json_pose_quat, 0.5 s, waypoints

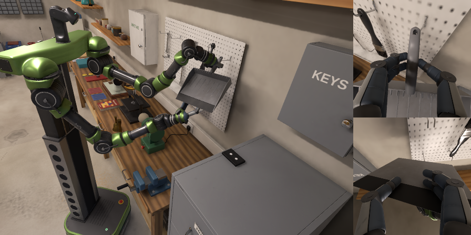R 733 100 591, 58 59 57, -71 70 0, 45, tips 0 -32 146, 12 30 147, -12 30 147. L 802 255 758, 34 79 -51, 92 -40 0, 15, tips 0 18 144, 12 -15 147, -12 -15 145. Camera 824 -922 1151, -16 82 -55, 97 23 6
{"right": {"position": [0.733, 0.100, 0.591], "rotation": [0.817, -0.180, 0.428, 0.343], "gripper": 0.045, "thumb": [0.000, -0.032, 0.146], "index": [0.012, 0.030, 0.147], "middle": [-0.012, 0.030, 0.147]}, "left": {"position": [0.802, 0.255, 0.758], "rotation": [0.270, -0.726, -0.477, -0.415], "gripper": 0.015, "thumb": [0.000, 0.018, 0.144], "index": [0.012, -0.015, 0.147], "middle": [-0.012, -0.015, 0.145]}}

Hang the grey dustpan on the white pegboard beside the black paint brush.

{"right": {"position": [0.740, 0.133, 0.552], "rotation": [0.817, -0.176, 0.428, 0.345]}, "left": {"position": [0.804, 0.262, 0.746], "rotation": [0.273, -0.724, -0.456, -0.440], "gripper": 0.001, "thumb": [0.000, -0.009, 0.131], "index": [0.012, 0.009, 0.135], "middle": [-0.012, 0.008, 0.134]}}
